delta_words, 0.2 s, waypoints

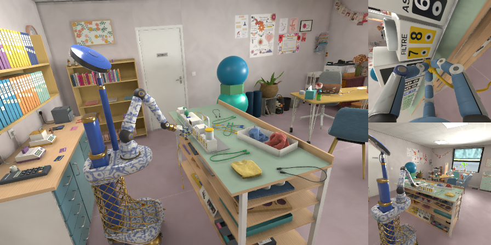R -30 741 1639, 72 56 41, -62 78 3, 10, tips 0 -10 145, 14 3 147, -14 6 147. Base. Camera 1660, -3 36 93, 100 8 0

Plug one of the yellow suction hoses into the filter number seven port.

R right 1 down 7 tipnear 1 ccw 1 close 10t501501499i488500496m511495495 B500500500
